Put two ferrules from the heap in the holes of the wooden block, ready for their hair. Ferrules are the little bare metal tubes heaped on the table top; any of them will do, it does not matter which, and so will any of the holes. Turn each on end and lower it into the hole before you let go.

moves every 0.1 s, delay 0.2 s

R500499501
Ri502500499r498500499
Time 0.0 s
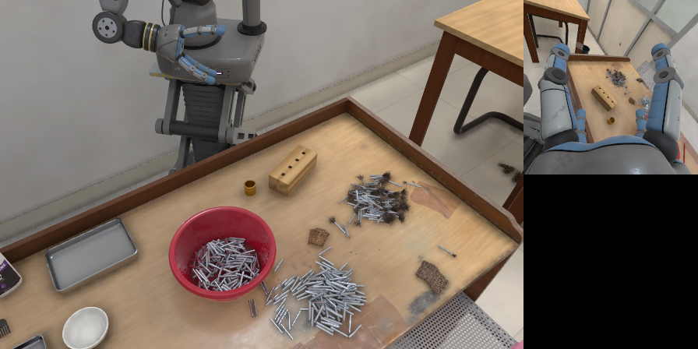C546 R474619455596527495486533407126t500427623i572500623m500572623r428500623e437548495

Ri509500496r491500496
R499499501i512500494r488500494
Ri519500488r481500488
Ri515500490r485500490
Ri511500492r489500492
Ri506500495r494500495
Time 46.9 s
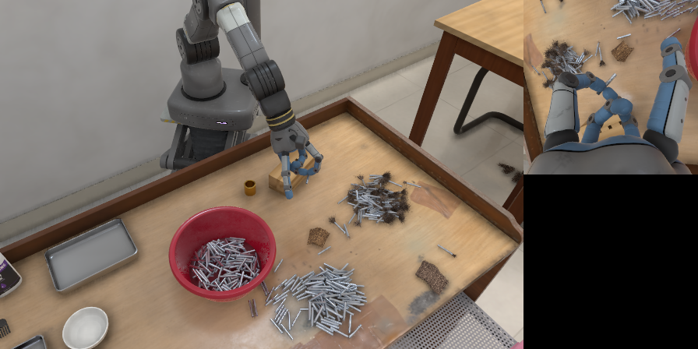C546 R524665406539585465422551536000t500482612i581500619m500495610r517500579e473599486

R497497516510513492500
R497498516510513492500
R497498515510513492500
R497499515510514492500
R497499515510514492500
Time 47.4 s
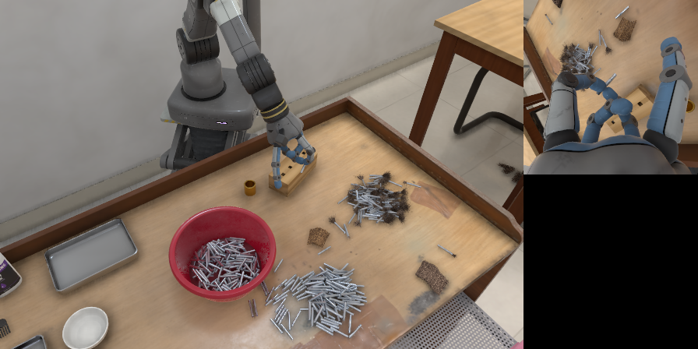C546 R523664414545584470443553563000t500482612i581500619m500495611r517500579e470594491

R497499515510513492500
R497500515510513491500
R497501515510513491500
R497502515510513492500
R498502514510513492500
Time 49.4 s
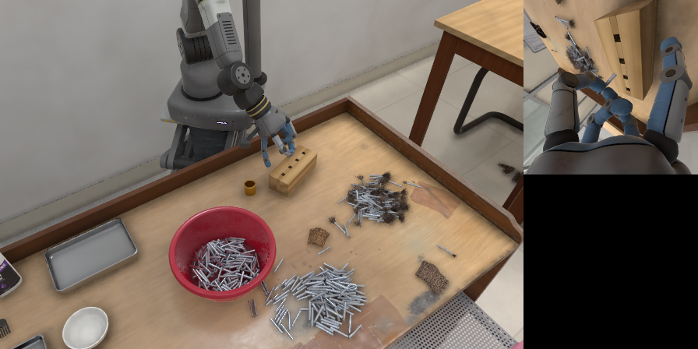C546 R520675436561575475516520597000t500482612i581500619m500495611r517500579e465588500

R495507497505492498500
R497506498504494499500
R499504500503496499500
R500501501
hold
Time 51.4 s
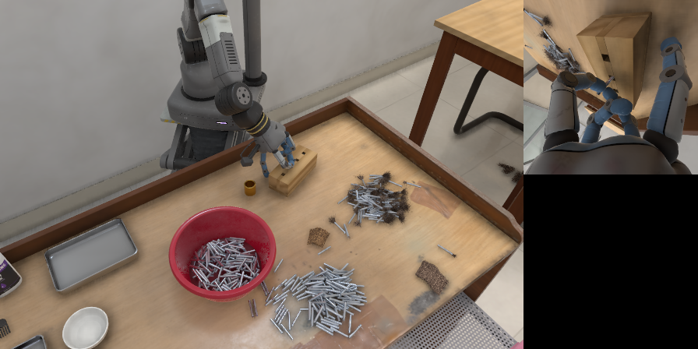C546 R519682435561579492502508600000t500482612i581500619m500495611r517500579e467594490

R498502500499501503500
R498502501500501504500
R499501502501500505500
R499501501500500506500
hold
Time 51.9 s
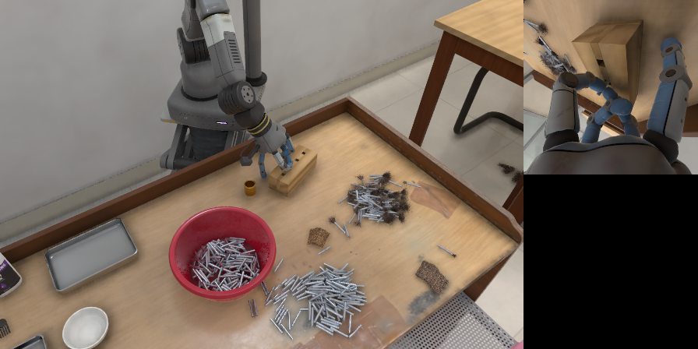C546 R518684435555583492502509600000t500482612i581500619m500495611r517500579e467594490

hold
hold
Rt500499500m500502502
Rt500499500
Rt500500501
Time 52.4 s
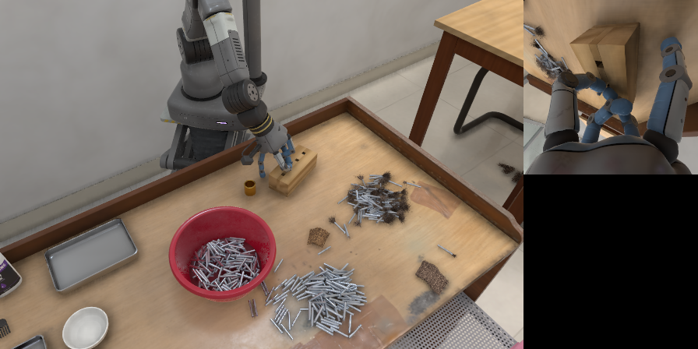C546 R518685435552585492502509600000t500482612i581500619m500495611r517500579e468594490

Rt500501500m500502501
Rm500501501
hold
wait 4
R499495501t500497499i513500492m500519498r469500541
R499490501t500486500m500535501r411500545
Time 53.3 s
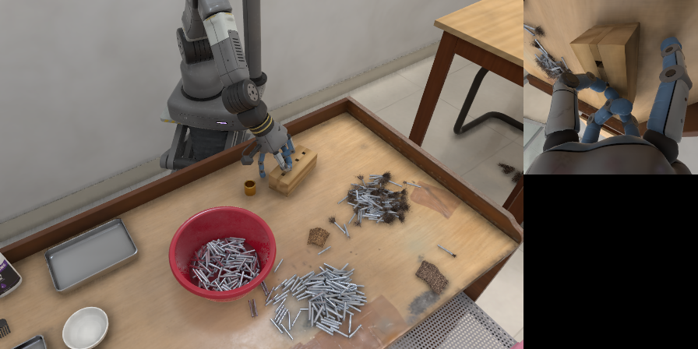C546 R518685435552585492502509600002t500482612i581500619m500497613r517500579e468594490

R499486501499499499500t500483506i511500492m500545510r396500526
R498483501499498498500t500472511i506500495m500542509r416500498
R497479501498498497500t500466509m500543506
R497476501497497496500t500463504m500529502
R496473501496495495500m500520499r489500492
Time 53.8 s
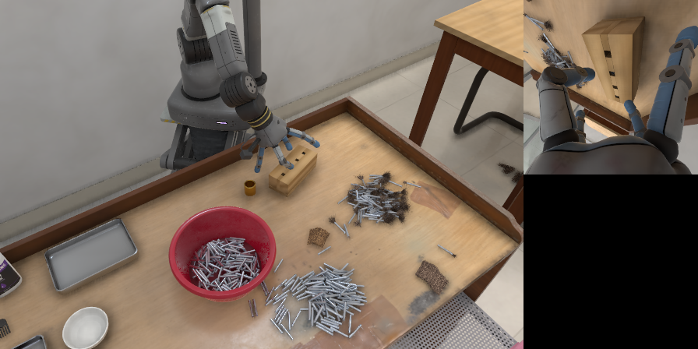C546 R518678435554584491500510600075t500458621i594500611m500546623r419500619e467592492

R494471500496494493500t500488499
R491469500495494492500t500497500r493500495
R490469501495494491500m500502500
R489471501495494492500
R489475501496495493500
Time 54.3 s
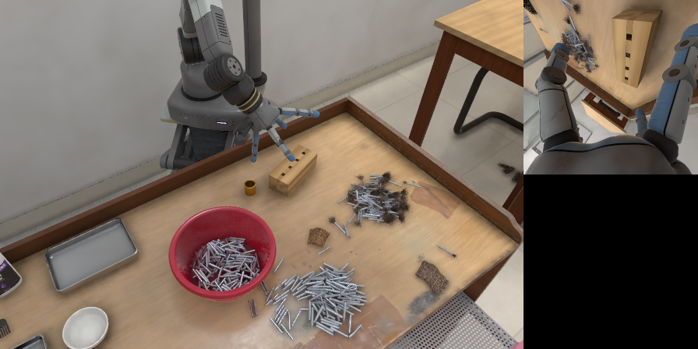C546 R515663434563577490493519598126t500427623i596500609m500572623r404500609e462588498

R489479501497496494500r499500499
R490482501497497496500
R491485500498498497500
R492488501499498498500
R495493501
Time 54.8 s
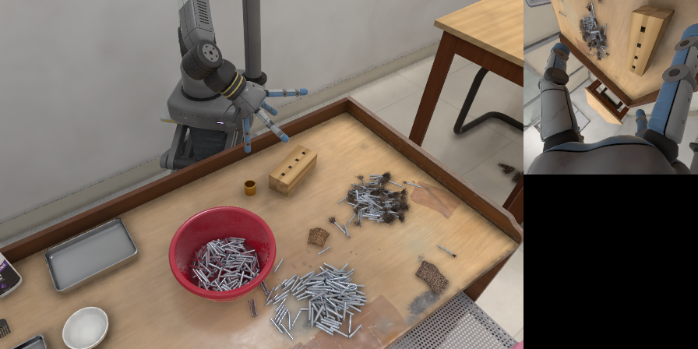C546 R510652435572569491487526596126t500427623i596500609m500573623r405500610e458586502

hold
hold
R499499501
hold
hold
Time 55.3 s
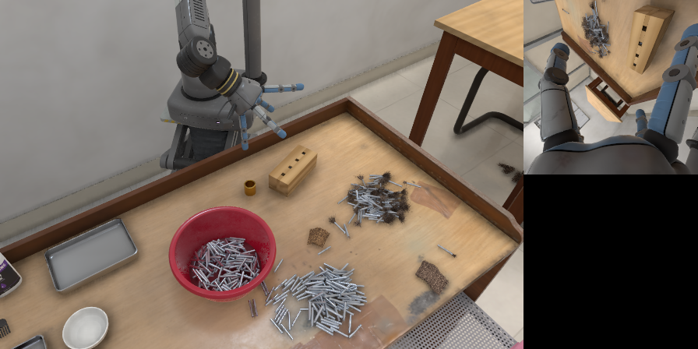C546 R508650435573568491486527595126t500427623i596500609m500573623r405500610e457586503

hold
hold
hold
hold
hold
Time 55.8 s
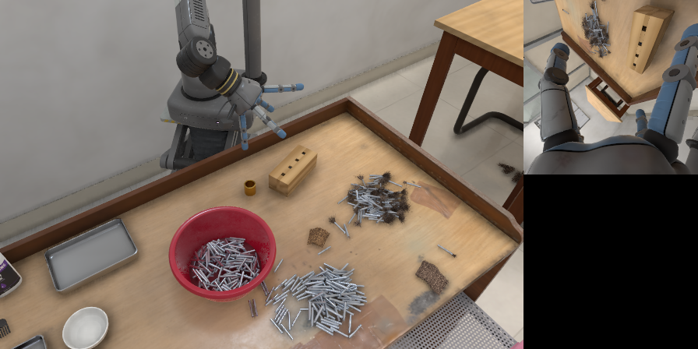C546 R508650435573568491486527595126t500427623i596500609m500573623r405500610e457586503

done
